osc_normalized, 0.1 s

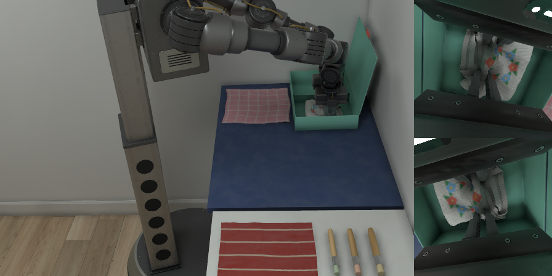R 591 -55 35, 4 13 -99, 96 -29 0, 13. L 616 19 36, -4 -14 -99, -96 29 0, 13. Base. Camera -119 -1522 1093, 13 81 -57, 97 -22 -9

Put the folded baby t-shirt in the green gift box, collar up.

[0.002, -0.003, -0.005, 0.000, 0.000, 0.000, 0.77, 0.000, 0.000, 0.000, 0.000, 0.000, 0.000, 0.76, 0.000, 0.000, 0.000]
